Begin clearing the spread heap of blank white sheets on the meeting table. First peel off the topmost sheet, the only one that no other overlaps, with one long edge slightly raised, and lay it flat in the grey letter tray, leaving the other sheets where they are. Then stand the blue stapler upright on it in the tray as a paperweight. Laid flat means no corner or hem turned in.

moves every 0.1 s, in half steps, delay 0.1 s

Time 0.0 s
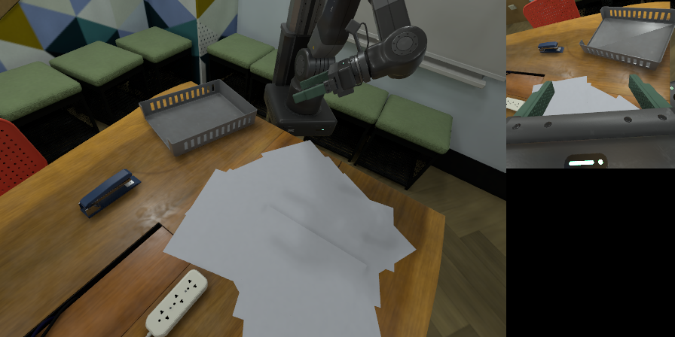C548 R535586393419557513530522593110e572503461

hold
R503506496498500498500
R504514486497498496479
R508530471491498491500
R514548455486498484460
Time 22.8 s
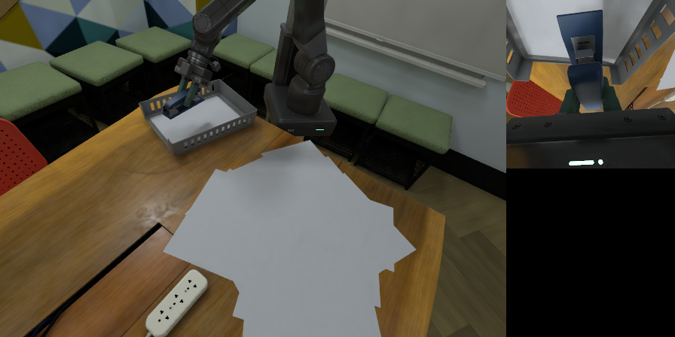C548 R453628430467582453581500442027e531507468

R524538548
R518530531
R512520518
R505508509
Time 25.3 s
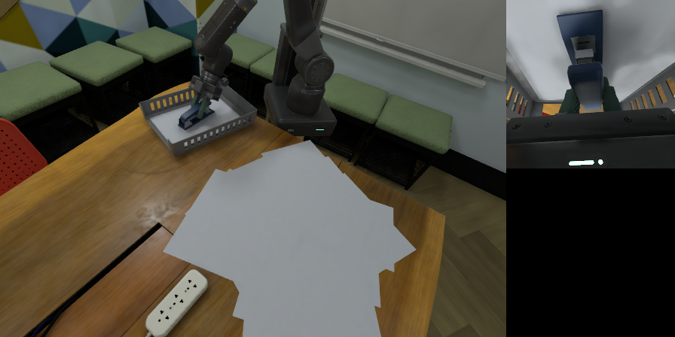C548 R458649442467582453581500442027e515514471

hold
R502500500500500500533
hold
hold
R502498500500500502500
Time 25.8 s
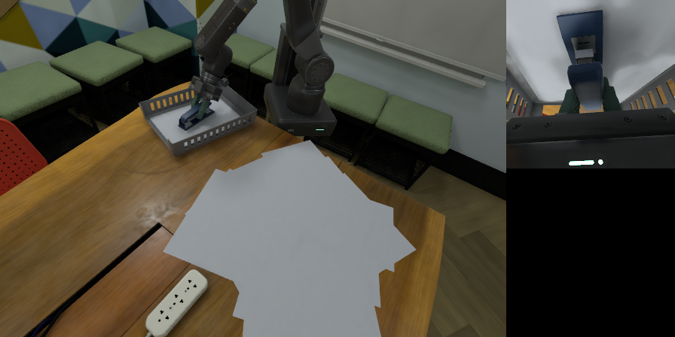C548 R458650442467582453581499442027e514515471

hold
hold
R500496498
R502490500
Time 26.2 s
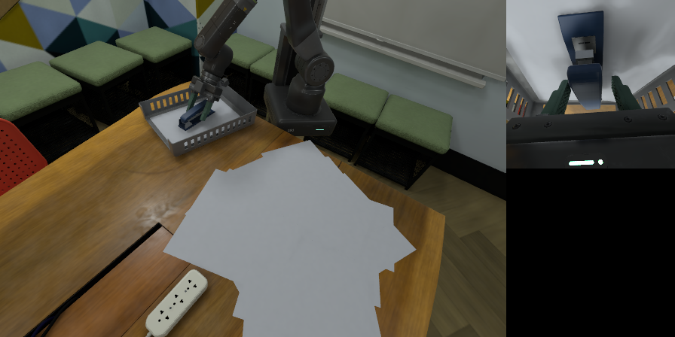C548 R458650442467582453581500442060e514514471

R505480505500500500505
R509462509
R512446514500500500515
R514430518
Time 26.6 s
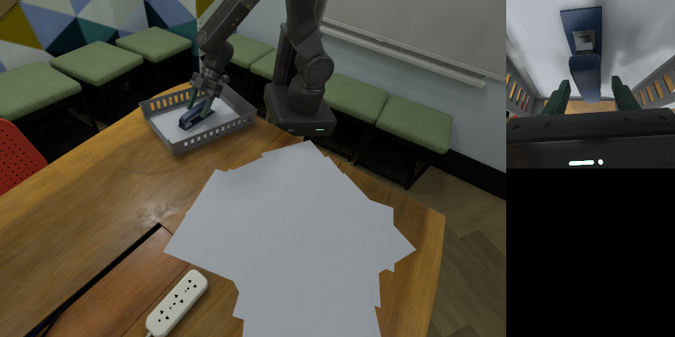C548 R459645443467582453581500442060e519512472

R515418520500500500510
R517410520
R517410520
R516418518
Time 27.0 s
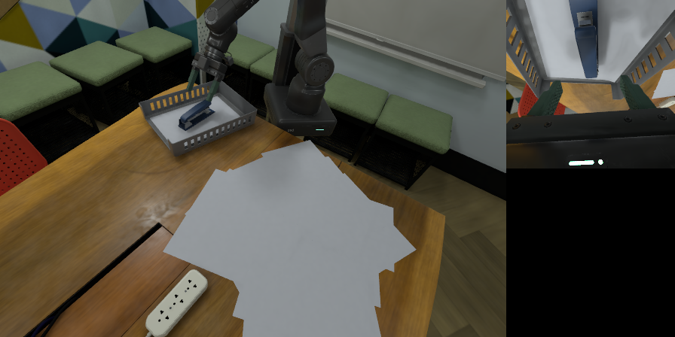C548 R462628447467582453582500442085e538504476

R512430516
R509448511
R505468507
R504484501
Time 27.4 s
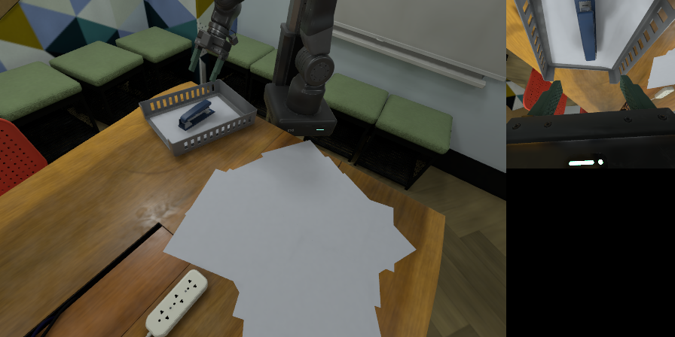C548 R465612451467582453581500442085e555501480

hold
hold
hold
R502500500
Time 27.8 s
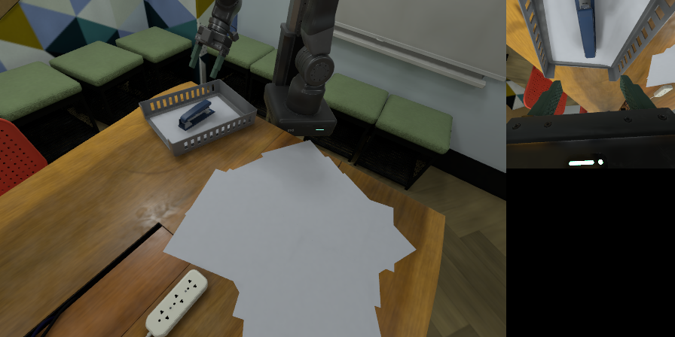C548 R465611451467582453582500442085e555501481

hold
hold
hold
hold
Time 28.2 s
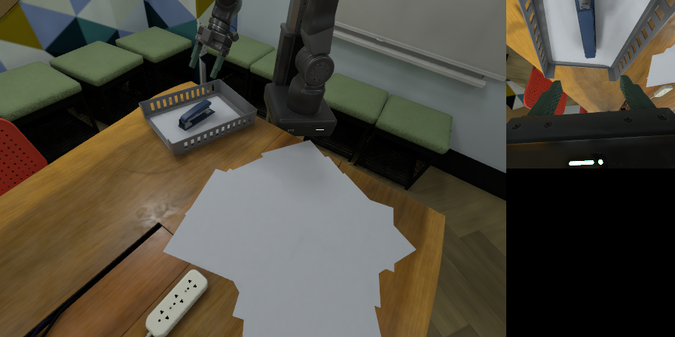C548 R465611451467582453582500442085e555501481

hold
hold
hold
hold
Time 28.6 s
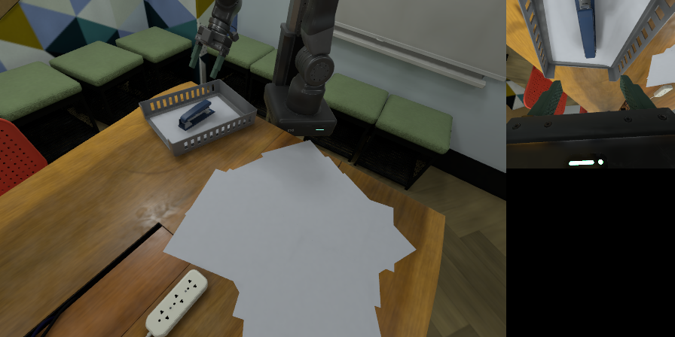C548 R465611451467582453582500442085e555501481

done
